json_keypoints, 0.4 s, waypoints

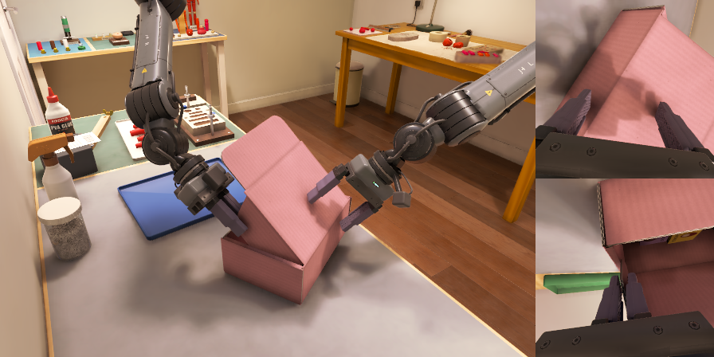R 517 -243 134, 29 74 -61, -93 35 -1, 12. L 426 -78 119, 14 -69 -71, 14 -69 71, 94. Base. Camera 1064 -110 580, -84 -13 -52, -15 99 0
{"right": {"points": [482.7, -331.4, 206.8, 531.8, -248.2, 133.9, 502.1, -236.9, 133.7]}, "left": {"points": [409.6, 5.5, 204.1, 433.8, -117.4, 159.6, 418.2, -38.3, 78.9]}, "base": [0.0, 0.0, 0.000]}

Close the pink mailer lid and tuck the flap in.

{"right": {"points": [483.2, -330.5, 207.6, 538.0, -249.8, 134.2, 496.4, -234.1, 134.0]}, "left": {"points": [408.1, 3.2, 203.9, 432.9, -119.6, 159.5, 417.0, -40.6, 78.8]}, "base": [0.4, 0.6, -0.001]}
